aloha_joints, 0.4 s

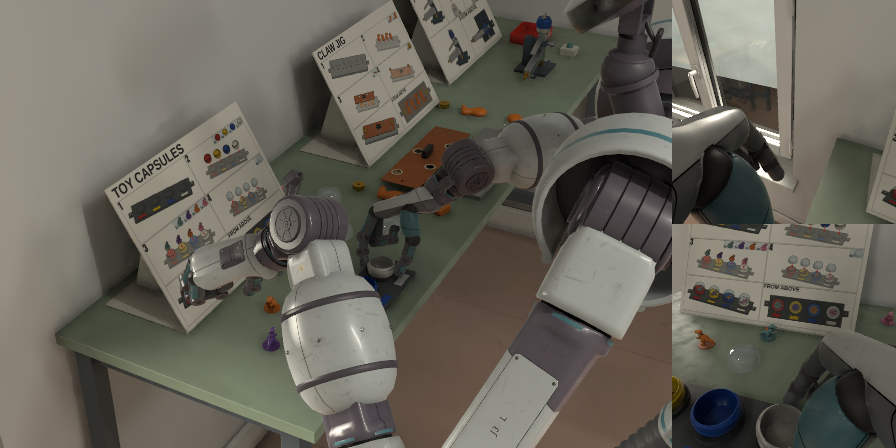R joints 25 62 -29 129 34 -46 68, 548 -206 34, 4 49 -87, 100 -7 1, 35, tips 21 19 153, 22 95 155, 9 55 78. L joints 40 37 -11 135 23 -97 79, 637 241 227, 30 -39 -87, -79 -62 0, 40, tips 22 -17 153, 22 -99 155, 8 -54 92. Torso joints 480. Camera -47 1286 1113, 36 -77 -53, -91 -42 -1
[0.705, 0.654, -0.193, 2.359, 0.404, -1.697, 1.384, 0.33, 0.022, -0.017, 0.153, 0.022, -0.099, 0.155, 0.008, -0.054, 0.092, 0.432, 1.078, -0.500, 2.243, 0.597, -0.802, 1.181, 0.30, 0.021, 0.019, 0.153, 0.022, 0.095, 0.155, 0.009, 0.055, 0.078, 0.480]

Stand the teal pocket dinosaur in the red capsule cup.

[0.705, 0.654, -0.193, 2.359, 0.404, -1.697, 1.384, 0.33, 0.022, -0.017, 0.153, 0.022, -0.099, 0.155, 0.009, -0.055, 0.092, 0.433, 1.083, -0.496, 2.247, 0.603, -0.803, 1.183, 0.34, 0.022, 0.016, 0.153, 0.022, 0.099, 0.155, 0.009, 0.055, 0.091, 0.480]
